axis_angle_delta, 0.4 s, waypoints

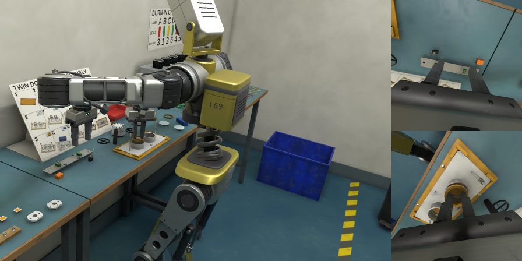R 311 -87 62, 0 0 -100, 64 77 0, 20. L 380 186 122, 1 0 -100, 2 100 0, 54. Base. Camera -421 1150 713, 33 -86 -38, -90 -41 13

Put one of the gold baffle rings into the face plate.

right position: 0.0 0.0 -1.0; gripper: 2.7
left position: 0.1 0.0 -0.1
base: 0.0 0.0 0.0
